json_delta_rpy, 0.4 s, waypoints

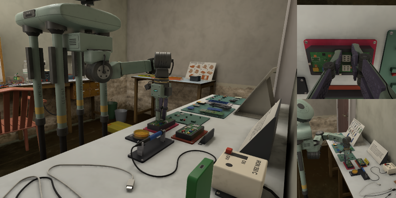R 565 58 39, -1 0 -100, 1 100 0, 19. Base. Camera 999 -647 289, -57 80 -21, 81 58 3

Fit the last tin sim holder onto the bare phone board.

{"arm": {"position": {"x": 6.8, "y": -0.5, "z": 5.5}, "rotation": {"roll": 0.0, "pitch": 0.1, "yaw": 0.0}}, "base": {"forward": 0.0, "left": 0.1, "turn_left": 0.0}}
